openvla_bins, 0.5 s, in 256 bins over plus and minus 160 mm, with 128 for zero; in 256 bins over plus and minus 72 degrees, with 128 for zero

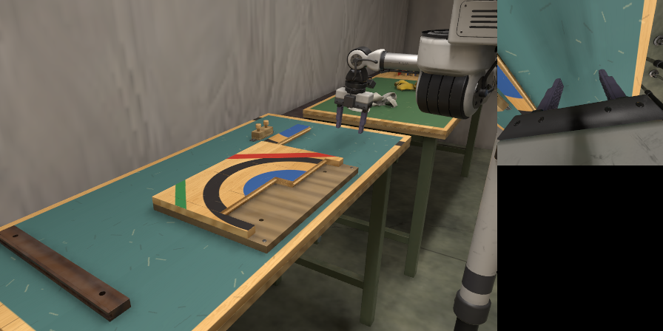R 335 -129 1346, -3 90 43, 81 28 -52, 68. Base. Camera 488, -3 -92 -39

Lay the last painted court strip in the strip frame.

128 128 128 128 128 128 157 128 92 128
